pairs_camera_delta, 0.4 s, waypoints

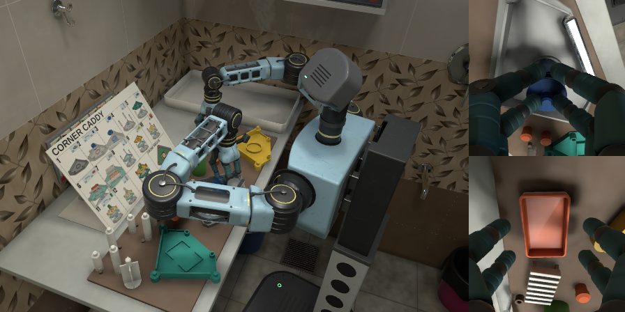R -86 -100 1464, -4 78 62, 96 21 -21, 67, tips 19 -42 131, 19 42 131, -19 42 131, -19 -42 131. L -30 62 1200, -4 78 63, 63 50 -59, 3, tips 19 11 129, 19 -8 128, -19 -13 130, -19 13 130. Base. Camera 904, 4 -78 -63

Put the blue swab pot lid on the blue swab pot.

R: position x=+0 y=+0 z=+0 grip=+1 thumb thumb_x=+0 thumb_y=+0 thumb_z=+0 index index_x=+0 index_y=+0 index_z=+0 middle middle_x=+0 middle_y=+0 middle_z=+0 ring ring_x=+0 ring_y=+0 ring_z=+0 | L: position x=+0 y=+11 z=+9 rotation rx=+0.0 ry=-0.1 rz=+0.0 grip=-3 thumb thumb_x=+0 thumb_y=-16 thumb_z=-8 index index_x=+0 index_y=+22 index_z=-13 middle middle_x=+0 middle_y=+29 middle_z=-17 ring ring_x=+0 ring_y=-29 ring_z=-17 | base forward=+0 left=+0 turn_left=+0.0
